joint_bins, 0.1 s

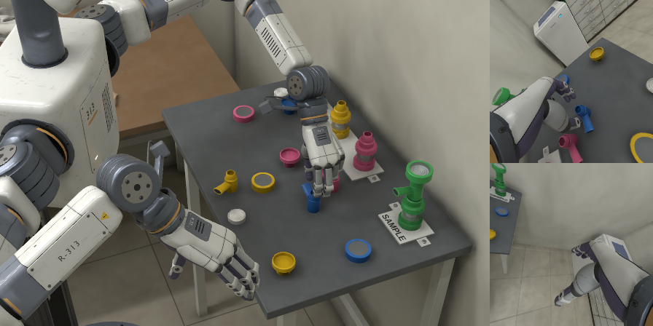R joints 114 89 -83 135 85 -86 47, 400 -330 319, 0 0 -100, 100 0 0, 96, tips 15 -12 123, 21 106 124, 4 106 125, -13 107 122, -28 104 102. L joints 99 50 -121 102 106 -30 -23, 532 160 77, -1 0 -100, -46 89 0, 39, tips 15 -21 124, 24 -74 125, 7 -75 125, -10 -40 66, -21 -39 59. Torso joints 742. Base. Camera 561 -1046 1186, -11 74 -66, 99 14 -1

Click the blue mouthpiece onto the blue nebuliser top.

128 128 128 128 128 128 128 255 128 128 128 128 128 128 128 128 128 128 128 128 128 128 128 128 128 128 128 127 128 129 112 128 128 128 128 128 128 128 128 128 128 128 128 128 128 128 128 128 128 128
